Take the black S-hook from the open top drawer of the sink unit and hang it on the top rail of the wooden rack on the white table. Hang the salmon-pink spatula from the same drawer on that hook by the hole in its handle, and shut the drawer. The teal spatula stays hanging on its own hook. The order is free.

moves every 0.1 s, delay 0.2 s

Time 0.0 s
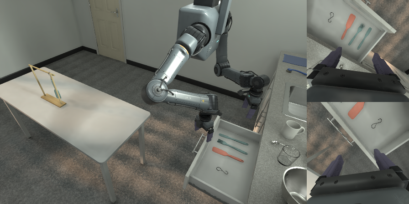C538 R577705431507600498547495412094e505612408 L648688462494600496517505598094e629658547

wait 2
Le508499500
Le513497499
Le513497498
Le511497498
hold
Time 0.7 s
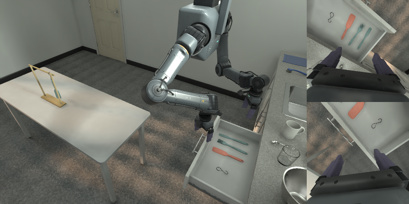C538 R576705431507600498547495412094e505612408 L648688462494600496517505598094e632658547

hold
hold
B500500496
B500500483
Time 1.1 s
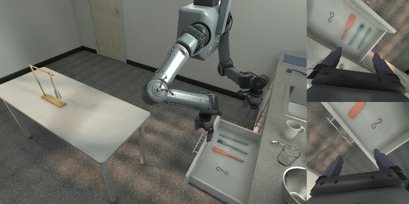C538 R577705431507600498547495412094e505612408 L648688462494600496517505598094e634657547

B500500465
B500500450
B500500441
B500500439
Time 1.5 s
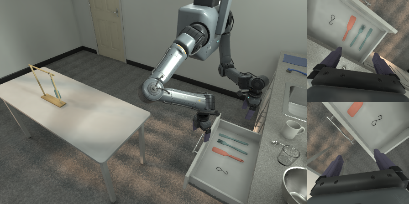C538 R572705431507600498542495409094e498612412 L645688459494600496522505597094e635657544

B500500442
B500500452
B500500466
B500500484
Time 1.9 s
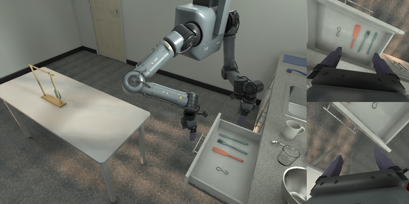C538 R556705433506600497527495404094e478612428 L632688448494600497537505593094e637657532

hold
hold
hold
hold
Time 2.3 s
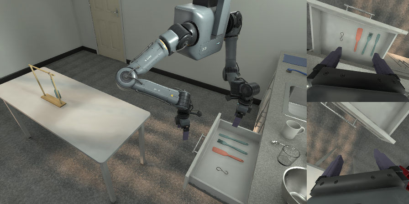C538 R548705435506600496519495402094e472612435 L625688444493600498545505589094e637657528

hold
R500504500e500504500 L500504500e500504500
R500511500e500511500 L500511500e500511500
R500518501e500518500 L500519500e500518500
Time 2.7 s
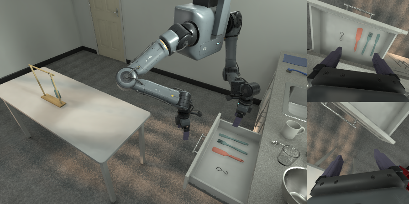C538 R548705435506600496519495402094e472612434 L625688444493600498545505589094e637657529

R500524500e500522501 L500524500e499521501
R500525500e500523502 L500524500e498521501
R500522500e500521501 L500522500e499520501
R500520500e500520500 L500520500e500520500
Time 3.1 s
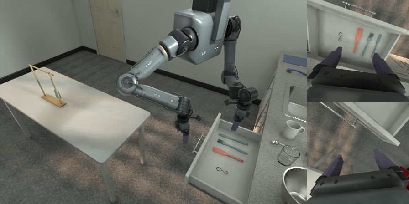C538 R548714435506600496519495402094e472620435 L625697444493600498545505589094e637664529

R500516500e500518498 L500516500e502520499
R500508500e500512497 L500509500e503515498
hold
hold
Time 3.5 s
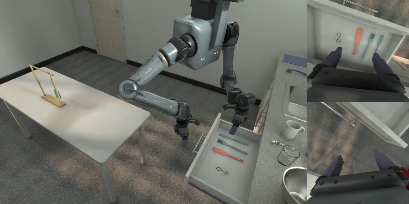C538 R548722435506600496519495402094e472629435 L625705444493600498545505589094e637673529

L500500500
hold
L500500500500500500466
R502500499500503500500 L501500501499503499500
R504500499501508500500 L502500502498507497500
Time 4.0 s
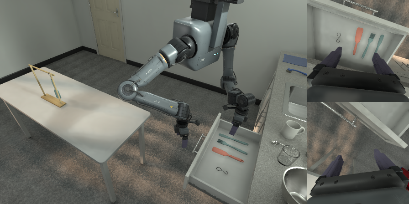C538 R548722435506600496519495402094e472630434 L625705444493600498545505589094e637674529

R507500498501514500500 L504500503497513495500
R509500497501519499500 L505499503496518493500
R512499496502526499500e511512496 L507499504495524490500
R514499495502531500500e516508487 L508499505494530488500
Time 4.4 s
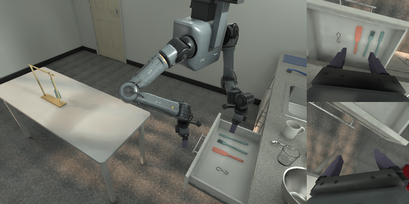C538 R549722434506600496507496400094e474633435 L626705445497600496555505583060e639675530

R517499493502535499500e521504482 L510498505494534487500
R519499493502539499500e521502479 L509498505495536485500
R518499494503540499500e522500478 L508499506496536484500
R518499493503540499500e523499480 L509499506497536484500
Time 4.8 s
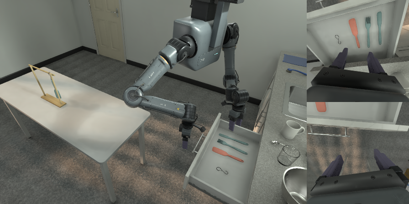C538 R556722432505600496462499407094e480636430 L630704447511598485585498552060e645676537

R518500493502540500500e523498480 L509499506499536483500
R519500493502540500500e524497480 L509500505500536482500
R519500493502540499500e523495481 L509500505500536481500
R518501493502540499500e523494482 L508500506500535481500
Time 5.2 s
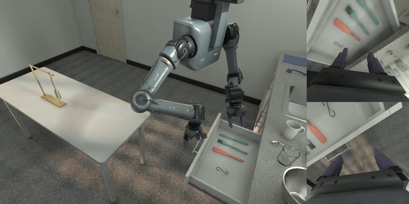C538 R563721430505600497420502440094e490636421 L633704449522594473598479506060e656675545

R518501493502541500500e523495484 L507500506501535481500
R519501493502540500500e523497487 L507501505502534480500
R519502493502540499500e522498489 L507501505503534479500
R519502493502540499500e521498490 L507501505503534479500
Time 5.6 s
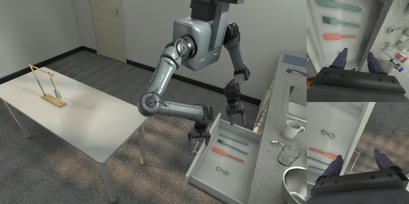C538 R572722426503600497400504505094e500634413 L637704452531585457571450451060e670669550

R518502493502540500500e521500492 L505502506503534479500
R519503493501540500500e522499492 L506502506503533478500
R518503494501540500500e522498492 L506503505503532478500e537440464
R517503493501539500500e521498493 L505503505503531478500e527437459
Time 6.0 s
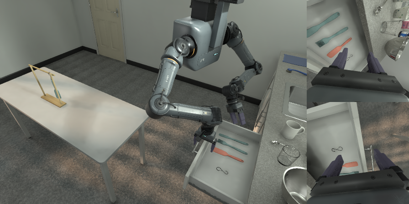C538 R580723423503600498421503561094e510633409 L640704454531577444517437424060e689655547

R517503493501538500500e519502497 L504504506502530478500e514439455
R517503494501537500500e519500496 L504505507502529478500e500442450
R514503495501532500500e516499496 L506504507502525480500e491453455
R511502495501523500500e511501499 L505503505502518485500e494482480
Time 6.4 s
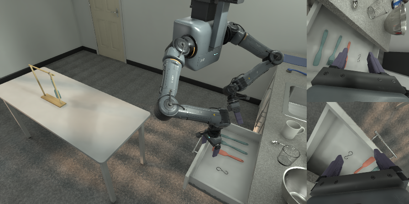C538 R588724420502600498469502595094e519633406 L642705456526569432459444428060e701627528

R507502498501516500500 L502504504501513490500e502513510
R506502500500514500500 L502504505501511491500e505522519
R506502499500514500500e507500499 L503502504500511490500e504516515
R507502497500514500500e508496497 L503501501500511490500e502511511
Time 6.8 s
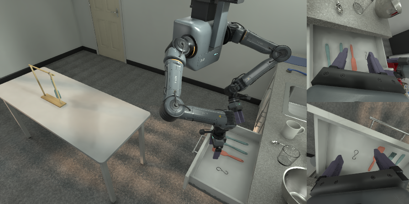C538 R593725418501600499507501600094e524633406 L644707458521564426428459444060e699618518

R510503495500521500500e511498498 L503503502500516487500e504511516
R515504494501532500500 L503504505499522482500e506512522
R518505494501538500500 L504504507499523481500e507508522
R518506494501539500500e519503501 L503504505499520483500e506504519
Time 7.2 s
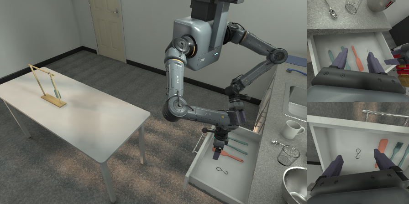C538 R597726417501600499533501594094e528633405 L645708460516562423413473460060e701623525

R516513494500536501500e520504502 L502503503499514488500e505504517
R514523494500531501500e518511506 L501502502500510492500e504504516
R510534497500521500500e512519511 L501501502500506495500
R505540499500510499500e508522513 L500500501
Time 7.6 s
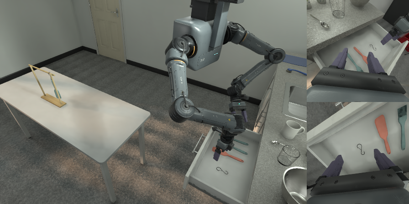C538 R605730414500600500579500561094e537635406 L646709462508558419401496487060e703626534

R501537499500503500500
R499527499
R500514500
R500505500
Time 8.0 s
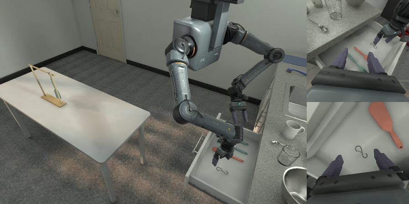C538 R607746413499600500590500544094e542644411 L646710463506557418400500493060e704627536

hold
hold
R500506500500500499462
R500513500
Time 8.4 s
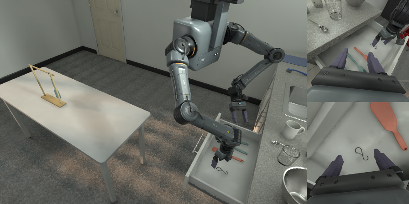C538 R607750413500600500590500544094e542645412 L646710462506557418400500492060e704627536

R500519501
R501522501
R500521500
R499517500
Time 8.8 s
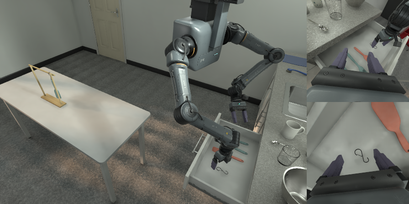C538 R607755413500600500590500544085e543647414 L646710462506557418400500492060e704627536

R500511500
R501507500
R500504500
hold
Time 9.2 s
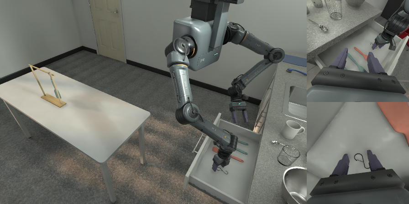C538 R607762414500600500590500544056e546650417 L646710462506557418400500492060e704627536

hold
R499500500500500500460
R499500500500500500460
R500500500500500500460
R500500500500500500460
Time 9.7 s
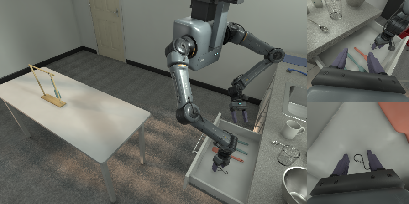C538 R607763413500600500590500544056e546651417 L646710462506557418400500492060e704627536

R501500500500500500460
hold
hold
hold
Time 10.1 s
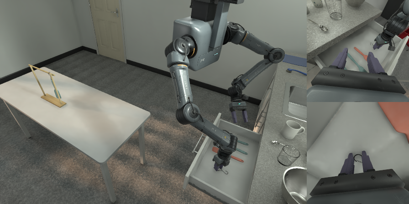C538 R607763413500600500590500544026e546651417 L646710462506557418400500492060e704627536

R500496500499500499500
R500487500499499499500
R500475500498498499500e489488489
R501463500497497498500e485483486
R500456498494494496500e477480485
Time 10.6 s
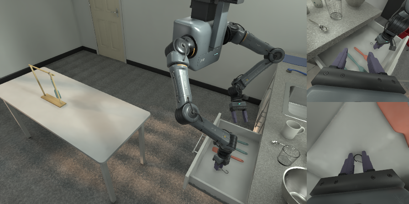C538 R607762414501600499590500544026e544650416 L646710462506557418400500492060e704627536

R498454495490489492500e468478485
R497458493486484489500 L498502497501498500500e498508504
R496466491482481487500 L496505493501494501500e494518506
R495472491481480486500 L493508487502489502500e487529503
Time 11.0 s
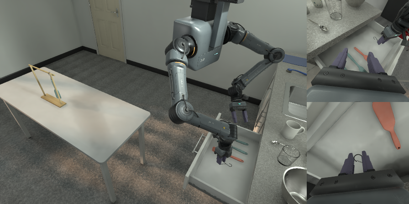C538 R608745413507599492586498551026e534641410 L646709462506557418400500492060e704626536

R495473491481479486500 L491511480503485502500e479538498
R495472491480479486500 L488515475504481502500e469542488
R496471492480479485500 L487517472504477502500e461540476
R497471494480479485500 L486520471505475503500
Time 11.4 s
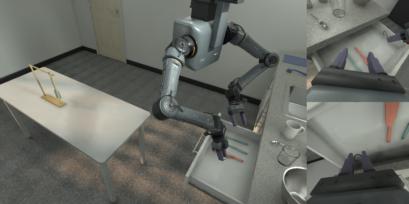C538 R606729409534589470564501577026e514632407 L644713457517560422403498477060e699638537

R499470497480479485500 L486523472505474503500
R502468502479479485500 L488529475505474503500
R504466506479479485500 L489536477504475503500
R506465512479479484500 L493540483504478502500
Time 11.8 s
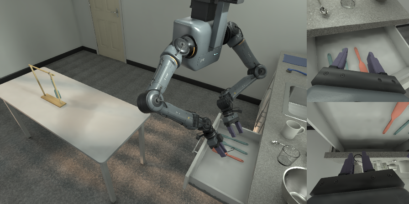C538 R604717407559572463542512590026e499626410 L639721446538566435415497447060e679655527

R508464516480479484500 L496540488504482502500
R510465520480479485500 L500534494503487502500
R510464521480479485500e498496500 L501525497501491501500
R509465521480480486500 L501515498500495500500
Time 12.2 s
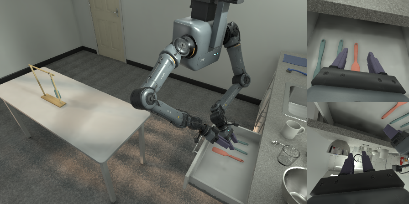C538 R607700412586541469515536592026e493624413 L635739436556572459442499419060e654667522

R508466520481480486500
R507470520483481487500
R506475516486485489500
R504481512490489492500
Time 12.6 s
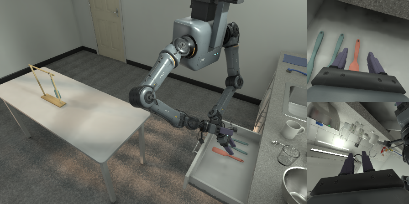C538 R610686420598517487501558581026e491622413 L634747435559573466450500414060e645669521

R502487509493492495500
R501493505495495497500
R500497502
hold
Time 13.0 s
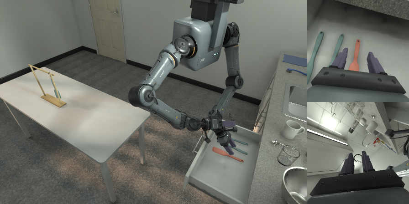C538 R612676427600501507494574567026e491620412 L635746435559573465449500414060e645669521

hold
hold
L505508497500500500492
L510516494
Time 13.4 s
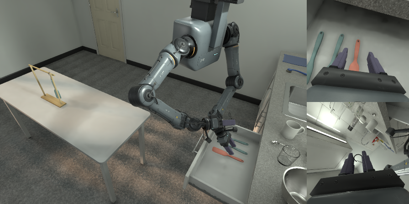C538 R612675427600500509494575566026e491620412 L635746435559573465449500414060e645669521

L513523492
L514527492
L510525494
L504518497
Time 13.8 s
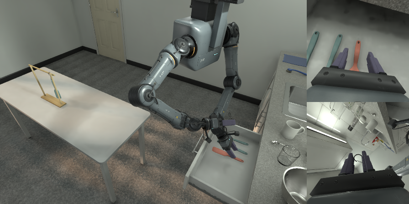C538 R612675427600500509494575566026e491620412 L639753433559573465449500414058e641670520

L501509500
hold
L500500500
hold
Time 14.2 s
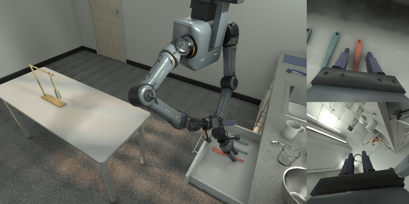C538 R612675427600500509494575566026e491620412 L641761432559573465449500414052e635669518

L499500500500500500493
L500500500
hold
L500500500500500500493
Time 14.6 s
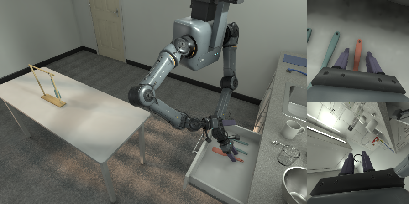C538 R612675427600500509494575566026e491620412 L641761432559573465449500414052e635669518

L500500500500500500493
L500500500500500500493
L500500500500500500493
L500500500500500500493
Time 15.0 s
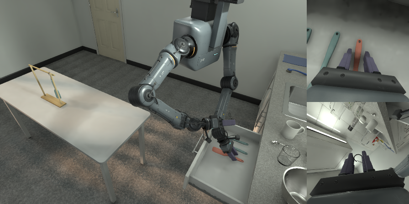C538 R612675427600500509494575566026e491620412 L641761432559573465449500414038e635669518

L500500500500500500493
L500500500500500500493
L500500500500500500493
L500500500500500500493
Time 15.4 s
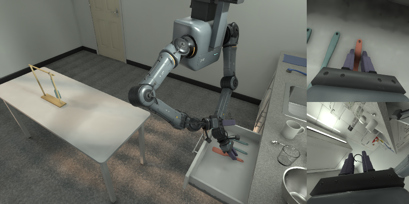C538 R612675427600500509494575566026e491620412 L641761432559573465449500414024e635669518

L500500500500500500493
L500500500500500500495
hold
L500500500500500500495
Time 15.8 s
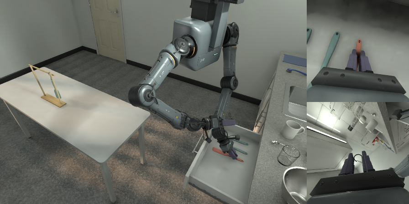C538 R612675427600500509494575566026e491620412 L641761432559573465449500414013e635669518

L500498500500501500500
L501491501500504500500
L503482504500507499500
L505470509499510499500
L505461512498514498500
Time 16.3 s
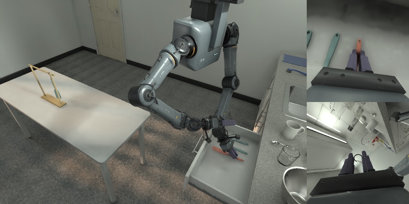C538 R612675427600500509494575566026e491620412 L641758432558573463446500416012e638670519

L505455515497518497500
L503452517495520496500
L500451521492522495500
L497451526489524495500e552462501
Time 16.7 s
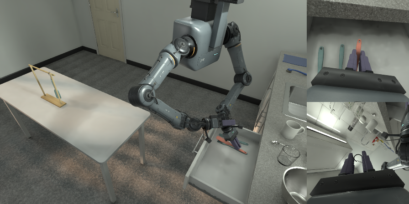C538 R612675427600500509494575566026e491620412 L643740438549569448428499431012e662667528

L495455530486525495500e539470507
L492457533483525494500e528484522
L492455531479524492500e521496539
L494454526476521492500e516500550
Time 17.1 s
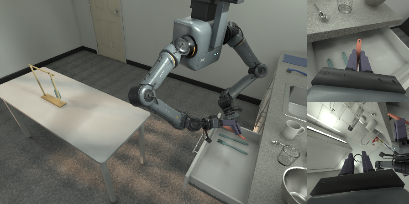C538 R613675427600500509494575566026e491620412 L642722448533557425410496458012e685653531

L496455518472516492500e507505550
R502500501 L497457509469511493500e497511542
R507499505 L498462501468505495500e486519532
R515498512 L501467496469501497500e477524522
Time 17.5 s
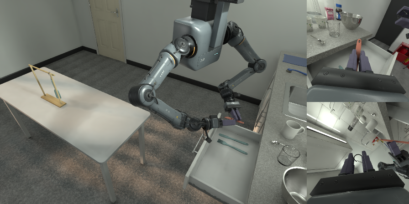C538 R613675428600500509494575566026e491620412 L639700460510519402401499490012e692652551

R525496520 L502474494473499498500e475523515
R532496525 L502480495478499498500e476520509
R534496525501499500500 L502485497484499499500e482514505
R534497521 L502490498490499499500e488509502
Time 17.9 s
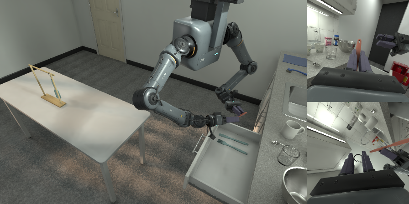C538 R619674433600500509494575566026e496623411 L639687459508481402400500492012e684661561

R531498514500500500500
R527499507 L500499499499500500500
R522500503e521507496
R517500502
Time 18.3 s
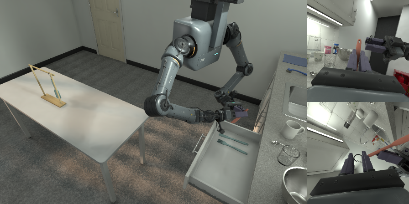C538 R635673442600500510494575566026e508631409 L640683458508465407400500491012e678665563

R510500501 L500500500
hold
hold
hold
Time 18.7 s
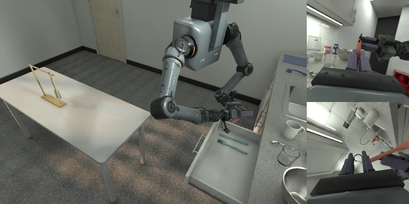C538 R641673443600500509494575566026e515634408 L640683457508465407400500491012e678665562

R500500497
R501501494
R501502493
R500502493
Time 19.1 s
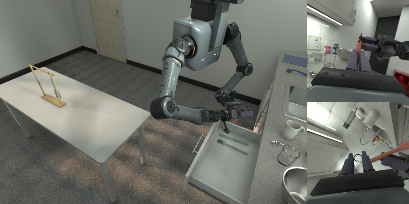C538 R641673442600500509494575566026e515633408 L640683458508465407400500491012e678665562

R500502493
R501501493
R501497495493500500500 L500500500498500500500
R500493498484500499500 L500500499497500500500e493504503
